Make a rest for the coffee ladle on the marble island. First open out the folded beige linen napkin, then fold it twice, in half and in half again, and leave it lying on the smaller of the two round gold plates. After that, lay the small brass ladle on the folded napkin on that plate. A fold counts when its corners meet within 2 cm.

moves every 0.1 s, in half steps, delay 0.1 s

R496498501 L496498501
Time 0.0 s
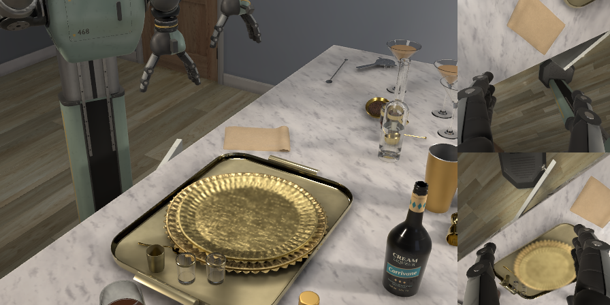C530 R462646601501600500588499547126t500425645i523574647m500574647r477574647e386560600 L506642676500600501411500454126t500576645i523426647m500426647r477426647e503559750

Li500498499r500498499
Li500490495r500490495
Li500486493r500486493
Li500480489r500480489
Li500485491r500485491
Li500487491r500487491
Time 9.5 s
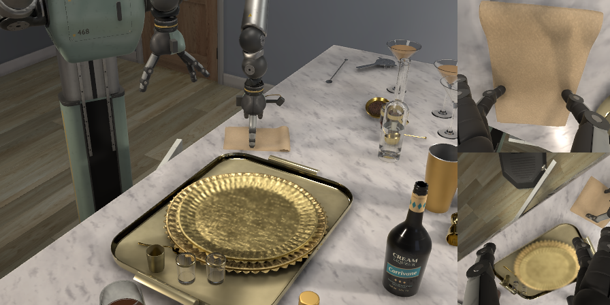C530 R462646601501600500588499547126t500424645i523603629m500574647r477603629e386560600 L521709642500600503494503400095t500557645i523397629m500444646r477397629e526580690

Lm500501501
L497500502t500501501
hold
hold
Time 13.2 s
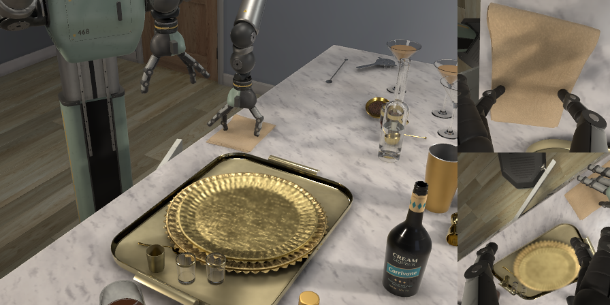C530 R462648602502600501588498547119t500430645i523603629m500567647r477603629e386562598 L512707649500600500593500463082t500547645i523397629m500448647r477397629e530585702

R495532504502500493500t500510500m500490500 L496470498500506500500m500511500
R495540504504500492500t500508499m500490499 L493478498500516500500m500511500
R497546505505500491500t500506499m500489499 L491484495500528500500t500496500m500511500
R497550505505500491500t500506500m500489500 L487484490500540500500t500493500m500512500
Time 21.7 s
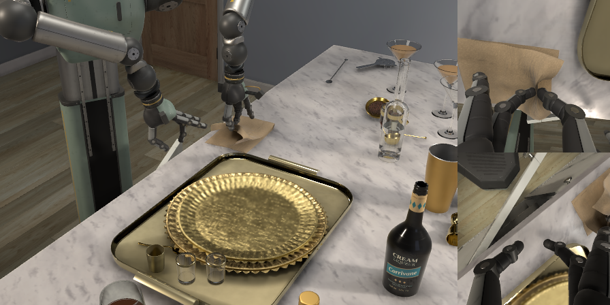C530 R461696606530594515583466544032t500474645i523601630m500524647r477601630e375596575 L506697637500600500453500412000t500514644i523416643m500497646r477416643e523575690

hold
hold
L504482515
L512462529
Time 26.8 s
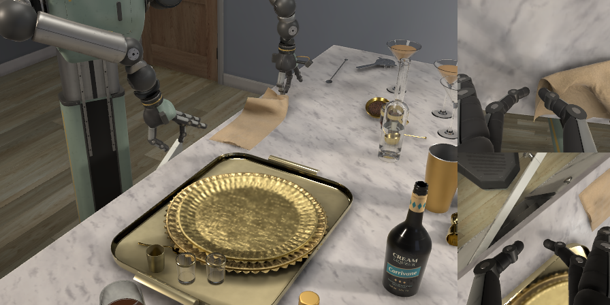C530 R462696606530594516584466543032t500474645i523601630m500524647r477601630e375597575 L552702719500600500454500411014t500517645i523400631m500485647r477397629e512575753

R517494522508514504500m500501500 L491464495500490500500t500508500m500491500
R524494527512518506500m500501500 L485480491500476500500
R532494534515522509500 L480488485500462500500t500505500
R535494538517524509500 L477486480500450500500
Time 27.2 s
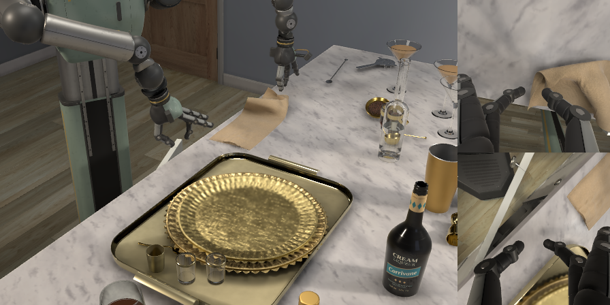C530 R467695612528594521590467528032t500475645i523601630m500524647r477601630e381600577 L550697717500600500469500405030t500524645i523400631m500477647r477397629e510572754

R539492543517526509500 L473484478500444500500
R539492543517526509500e542516521 L470482478500442500500
R539492543519528511500e545518525 L467484478500440500500
R539494543519528511500e541522523 L470488478500440500500e501514512
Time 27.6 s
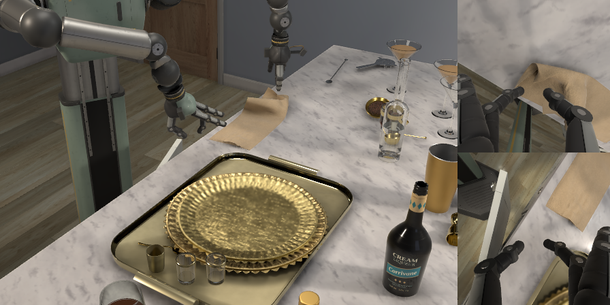C530 R477694621526592528596472505032t500475645i523601630m500524647r477601630e389603581 L544694712501600500512500401031t500525645i523400631m500476647r477397629e508572757

R541498542519528511500e542526528 L470492478498442501500
R541498542517528512500e542524528 L471494477498442501500
R541500542516526513500e547522534 L470496478501440502500
R542502543514526512500 L469498476501440502500
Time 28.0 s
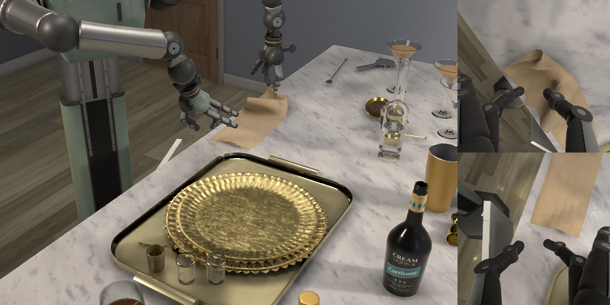C530 R486694630523591535597482482032t500475645i523601630m500524647r477601630e399608588 L538693707500600500554500416031t500525645i523400631m500476647r477397629e509575758

R542506543514528514500 L470502478500440500500
R539508540511526514500 L470504478500440500500
R534506534510522513500 L471504479500442500500
R527504527509518511500 L474504480498446501500
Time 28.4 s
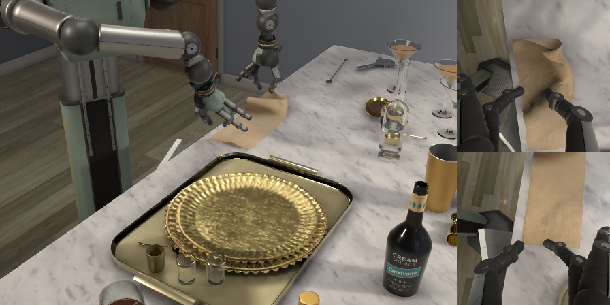C530 R496696639521589540593495463032t500475645i523601630m500524647r477601630e408613597 L532694702500600501585500448031t500525645i523400631m500476647r477397629e511578758

R518504519506512508500 L478502485498458501500
R511502514504508505500 L484500490500472500500
R505500509501506502500 L491500495500486500500
hold
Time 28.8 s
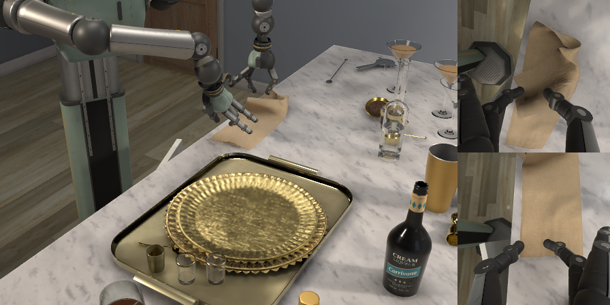C530 R499696642520589541590501456032t500475645i523601630m500524647r477601630e412615601 L529695699500600500595500468031t500525645i523400631m500476647r477397629e512580758

hold
hold
R497504502 L494504499500494500500
R497514502499500498500 L492516496500482500500
R500522503497500500500 L489526493500474500500
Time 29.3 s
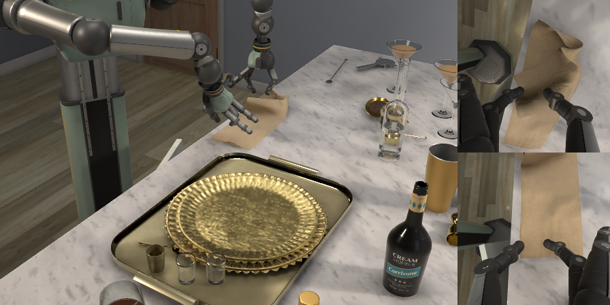C530 R499697642520589541590500456032t500475645i523601630m500524647r477601630e412616601 L529696699500600500596500472031t500525645i523400631m500476647r477397629e513582757

R500526503497502500500 L490530490500472500500
R501528504497502500500 L487532490500472500500
R498530504496502501500 L487532490500472500500
R498528504 L489530493500472500500
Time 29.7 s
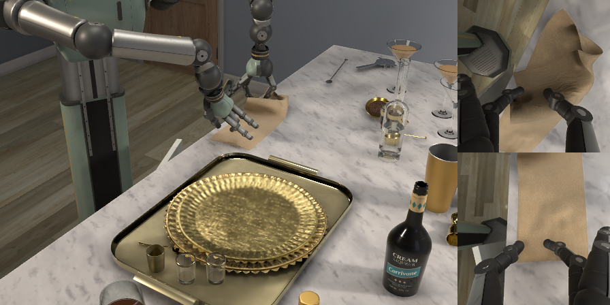C530 R500704643520590539589499455032t500475645i523601630m500524647r477601630e413620604 L527703697499600500600501493031t500525645i523400631m500476647r477397629e517587755

R498524504497502500500 L492528496500472500500
R498520504496502498500 L493524498500476500500
R498516504 L494516499500486500500
R497514502t500499501 L496512501
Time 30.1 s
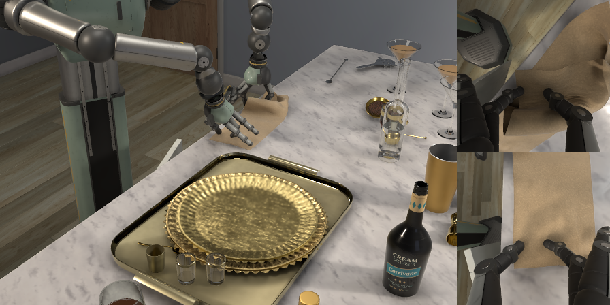C530 R500708643521591537589498454031t500475644i523601630m500524647r477601630e414621605 L526708696500600500599500512031t500525645i523400631m500477646r477397629e519591754

R497510500 L498510501
R499508498m500499500 L498506501500500503500
Rt500497501m500498500 Lm500498501
R498506497t500497501 L497504502
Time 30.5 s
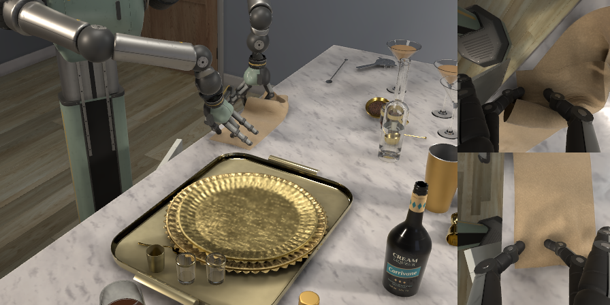C530 R500708643521591537589498454031t500476644i523601630m500524646r477601630e414621605 L526708696500600500599500513030t500525645i523400631m500477646r477397629e519591754

R496506498 L497502502
Lt500501500
Rt500497502 Lm500498501
hold
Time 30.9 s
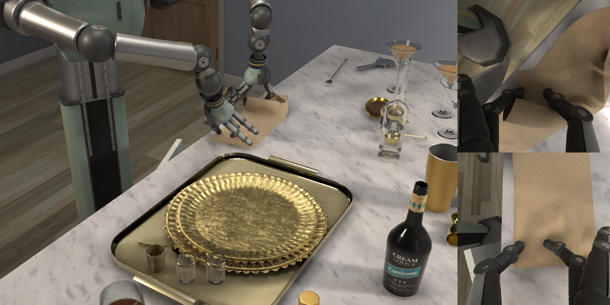C530 R500708643521591537589498454030t500475645i523601630m500523646r477601630e414621605 L526708696499600500599501513031t500525644i523400631m500477646r477397629e519591754

hold
R496506498498500501500 Lt500501501
R496504498500500503500m500501500
hold
R494504499500500500500 Lt500502501
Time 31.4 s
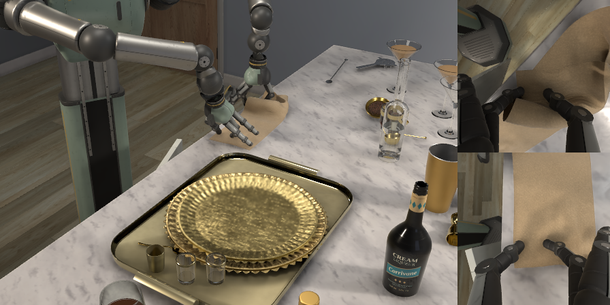C530 R500708643519591537589500454030t500475645i523601630m500523646r477601630e414621606 L526708696499600500599501513031t500525645i523400631m500477646r477397629e519591754

hold
Rt500496501 Lm500497502
hold
Lm500497501
hold
R496504498498500501500t500495501
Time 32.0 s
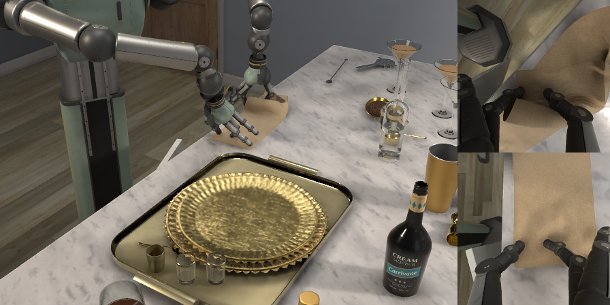C530 R500708643520591538589500454031t500475645i523601630m500524646r477601630e414621605 L526708696499600500599501513031t500525645i523400631m500477647r477397629e519591754

R494504499500500503500 Lm500496501
Rm500501501
hold
hold
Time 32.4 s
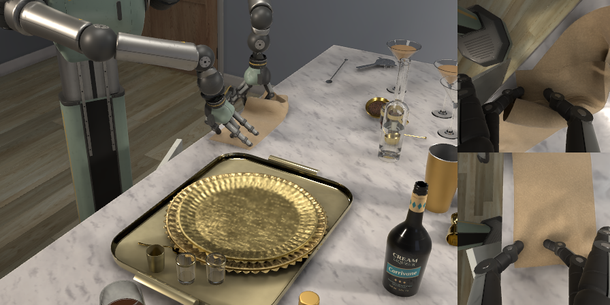C530 R500708643519591538589501454032t500473645i523601630m500524646r477601630e415621606 L526708696499600500599501513031t500525645i523400631m500476647r477397629e519591754

Rt500504500m500498501 Lt500497500i500498498m500503500
Rt500506499m500495500 L497502502t500495500m500505500
R493506501t500507499 Lt500495500m500505500
R493506501t500506500m500495500 Lt500495500m500505500
Rt500505500m500495500 Lt500495500m500505500
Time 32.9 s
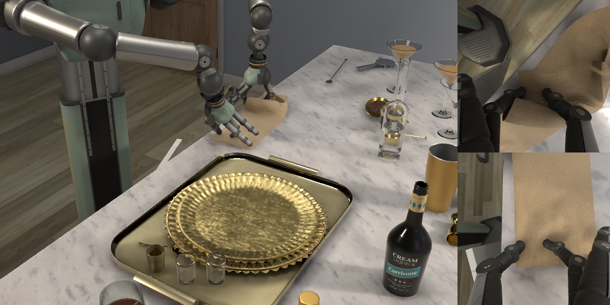C530 R500708643519591537589500454027t500478645i523601630m500523647r477601630e414621606 L526708696499600500599501513024t500522645i523400632m500480647r477397629e519591754

R493504501t500505500 Lt500495500m500505500
Rt500506500m500494500 Lt500495500m500505500
Rt500506500m500494500 Lt500495500m500505500
Rt500506500 Lt500495500m500506500
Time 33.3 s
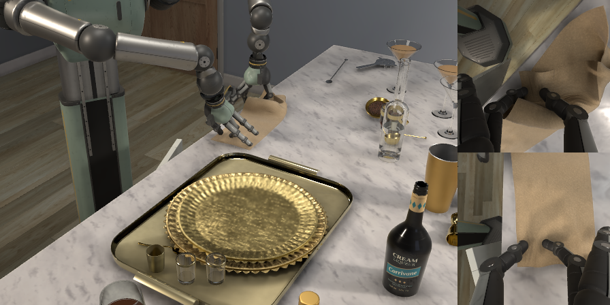C530 R500707643519591537589500454020t500483645i523601630m500521647r477601630e414621606 L526708696499600500599501513017t500518645i523400632m500483647r477397629e519591754

Rt500506500m500494500 L498502501t500495500m500501500
Rt500506500m500493500 Lt500494500
Rt500506499m500493499 Lt500494500
Rt500506499m500493499 Lt500494500
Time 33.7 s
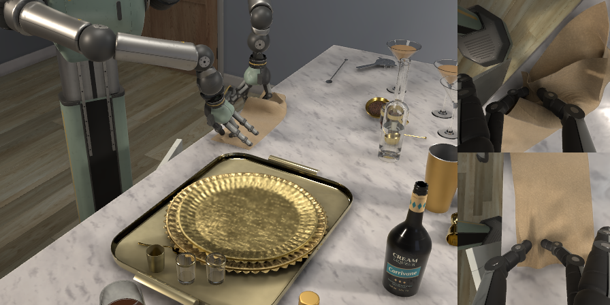C530 R500707643519591537589500453012t500489645i523601630m500519648r477601630e414621606 L526708696499600500599501513012t500513645i523400632m500484647r477397629e519591754

Rt500506500m500493499 Lt500494500
Lt500494500
Rt500506500m500494500 Lt500494500
Rt500502499m500496499 Lt500494499
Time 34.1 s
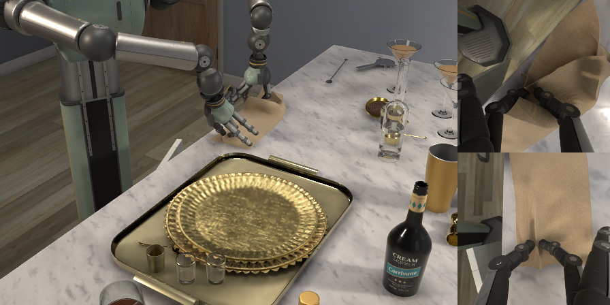C530 R500707643519591537589501454005t500493646i523601630m500516648r477601630e414621606 L526708696499600500599501513007t500508646i523400632m500483647r477397629e519591754

Rt500510495i500500499m500485494r500500499 Lt500495497m500509497r500501501
R497506500t500518490i500497502m500472486r500497502 Lt500488493i500500499m500522491r500505504
Rt500523486i500494505m500465480r500494505 Lt500482489i500503503m500532484r500506505
R496502501t500521488i500494504m500467482r500494504 Lt500481489i500506504m500531483r500506505
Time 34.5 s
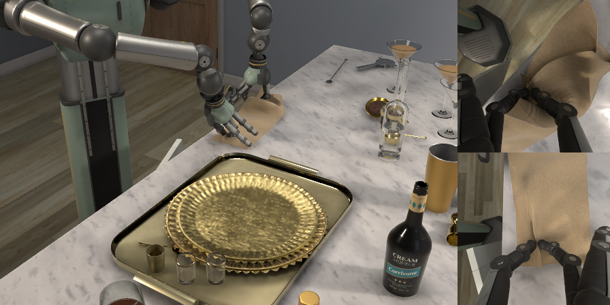C530 R500708643519591537589501453000t500497644i523597634m500514646r477597634e414621606 L526708696499600500599501513000t500503644i523402633m500487646r477400631e519591754

Rt500520488i500496503r500496503 Li500506504m500531483r500506505
Ri500497502r500496503 Li500506504r500506505
Rr500496503 Li500507504r500507505
Li500507504r500507504
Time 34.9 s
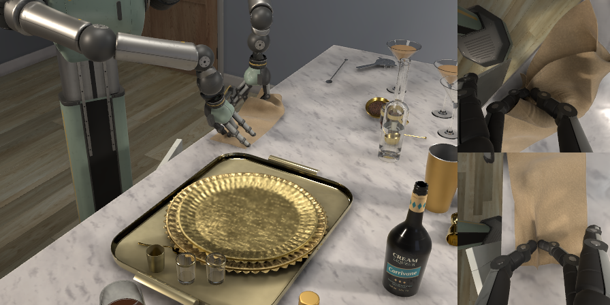C530 R500708643519591537589500454000t500497644i523589640m500514646r477593637e414621606 L526708696499600500599501513000t500503644i523409638m500487646r477407637e519591754

R494498499i500501499e503518508 L502490503500506500500i500507504r500504503
R494488499503500500500 L509474508500514500500i500507504r500505503
R494474499505500496500r500497502 L520454515500524497500i500507504r500505503
R495460497504500492500t500518490i500503498m500470485 L530438522500536497500r500502501
